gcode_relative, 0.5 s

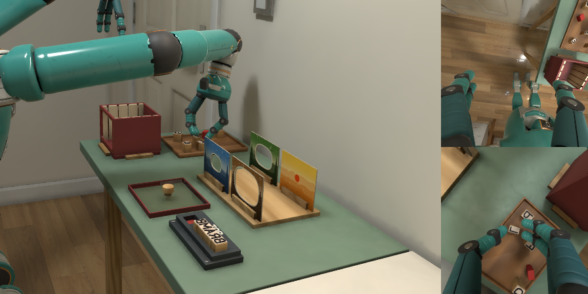R 592 -193 857, -33 -11 -94, -58 81 11, 23, tips 0 -21 146, 12 19 147, -12 19 146. L 484 151 1071, 0 0 -100, 0 -100 0, 126, tips 0 75 145, 12 -74 147, -12 -74 147. Base. Camera -52 -1267 1254, 52 79 -33, 85 -53 6

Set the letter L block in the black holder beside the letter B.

T1 G91 G1 X1.2 Y-0.2 Z-17.6 A0.0 B0.0 C0.0 S22.4
